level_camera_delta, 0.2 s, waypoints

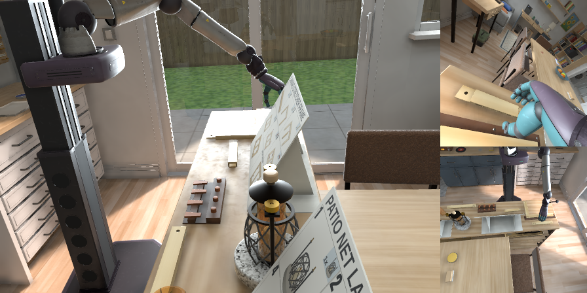R 196 467 1380, 0 100 -1, 94 0 -33, 52, tips 15 13 124, 21 80 126, 4 81 126, -13 81 121, -28 83 109. Base. Camera 552, -3 42 91, 100 7 0

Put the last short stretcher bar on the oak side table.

R523518511500480499499t500499500i500500500m500501499r500500500 B500500500
